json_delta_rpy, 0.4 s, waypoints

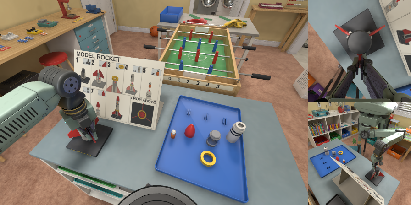R 511 257 89, 0 1 -100, 73 -68 -1, 3. Base. Head 3 45. Camera 237 5 550, 71 4 -71, 6 -100 0

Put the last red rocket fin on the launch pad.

{"arm": {"position": {"x": 0.3, "y": 0.1, "z": -19.7}, "rotation": {"roll": 0.1, "pitch": -0.1, "yaw": 0.0}, "grip": 0.00}, "head": {"pan": -0.1, "tilt": 0.0}}
